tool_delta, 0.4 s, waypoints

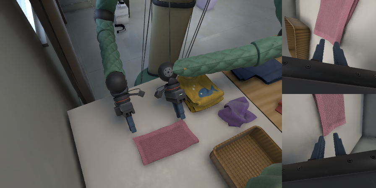R -22 662 265, 32 64 -70, 27 -77 -58, 22. L 195 663 329, 32 64 -70, -27 77 58, 22. Base. Camera 716, 2 83 56, 100 -2 0

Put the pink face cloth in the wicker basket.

R500499496 L501500496 B500500500
